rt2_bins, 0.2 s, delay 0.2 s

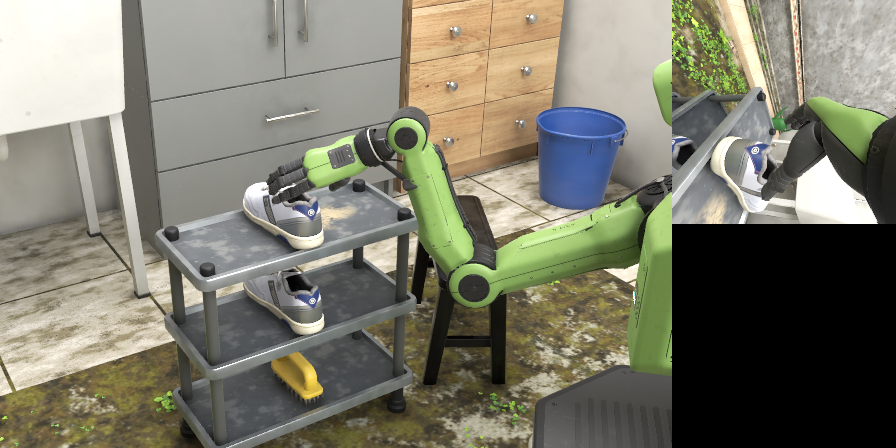R 682 -159 582, 58 -47 -67, 69 72 9, 96, tips 15 -12 123, 21 106 124, 4 106 125, -13 107 122. Camera 312 1172 1217, 21 -87 -45, -97 -23 0

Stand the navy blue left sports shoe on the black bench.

0 129 125 122 123 127 130 0 128 128 128 128 128 128 128 128 128 128 128 128
